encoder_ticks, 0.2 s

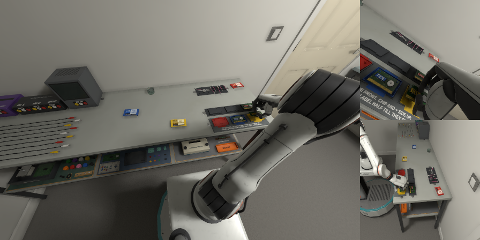R joints 61 23 99 31 58 -103, 462 -441 35, 1 5 -100, 100 -1 1, 0, tips 25 50 155, 26 79 157, 9 64 89, -14 60 80, -31 59 73. Torso joints 376. Base. Camera 15 142 636, 62 -10 -78, -16 -99 0
2738,2304,3180,2401,2705,874,0,25,50,155,26,79,157,9,64,89,-14,60,80,-31,59,73,376,0,0,2048

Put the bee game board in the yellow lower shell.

2742,2317,3178,2404,2697,866,0,25,56,152,27,74,155,9,64,89,-14,60,79,-30,59,73,376,0,0,2048
